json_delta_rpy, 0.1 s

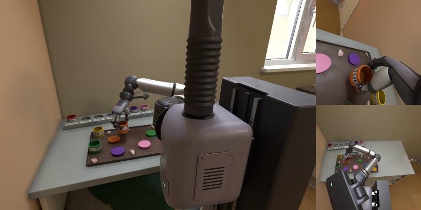R 228 -417 97, 0 0 -100, 70 72 0, 45, tips 13 9 105, 20 67 105, 5 66 105, -8 34 50. Base. Camera 198 325 461, -17 -92 -35, -98 18 0

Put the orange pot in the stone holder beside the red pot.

{"arm": {"position": {"x": 11.0, "y": -12.6, "z": 0.7}, "rotation": {"roll": 0.1, "pitch": 0.0, "yaw": -4.3}, "grip": 0.37}}
